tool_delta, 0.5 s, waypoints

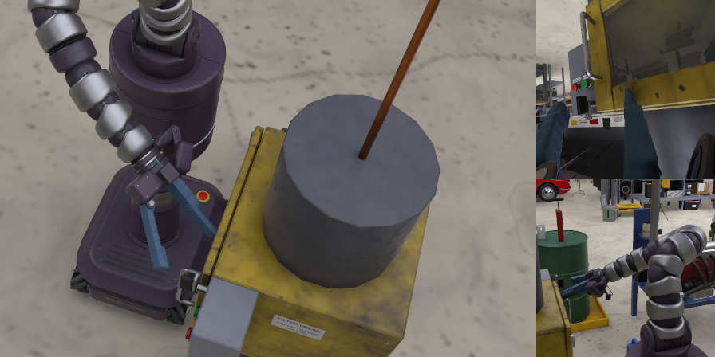R 108 1466 803, 70 47 -54, 61 -1 79, 116. Camera 2632, 13 83 54, 99 -16 0

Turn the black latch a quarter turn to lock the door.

R509436504505495477500
